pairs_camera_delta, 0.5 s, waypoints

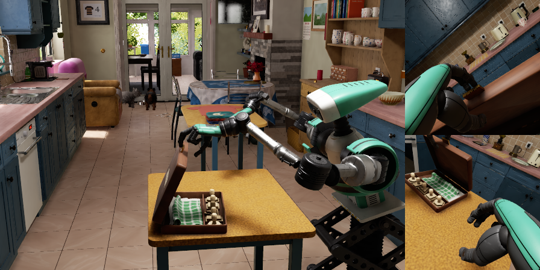R 176 0 2039, 2 98 -17, -90 -6 -43, 47, tips 15 16 125, 24 77 126, 6 77 125, -10 40 66, -21 39 59. L -49 50 1656, -57 80 18, 82 55 17, 52, tips 15 -13 125, 24 -80 125, 7 -80 125, -10 -40 66, -21 -39 60. Base. Camera 714, 0 -97 -24

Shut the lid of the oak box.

R: position x=+0 y=+0 z=+0 grip=-1 thumb thumb_x=+0 thumb_y=+0 thumb_z=+0 middle middle_x=+0 middle_y=+0 middle_z=+0 ring ring_x=+0 ring_y=+0 ring_z=+0 little little_x=+0 little_y=+0 little_z=+0 | L: position x=+82 y=+67 z=+19 rotation rx=-0.3 ry=-1.8 rz=+7.1 grip=-1 thumb thumb_x=+0 thumb_y=+0 thumb_z=+0 index index_x=+0 index_y=+1 index_z=+0 middle middle_x=+0 middle_y=+0 middle_z=+0 ring ring_x=-1 ring_y=+0 ring_z=+0 little little_x=+0 little_y=+0 little_z=+0 | base forward=+0 left=+0 turn_left=+0.0
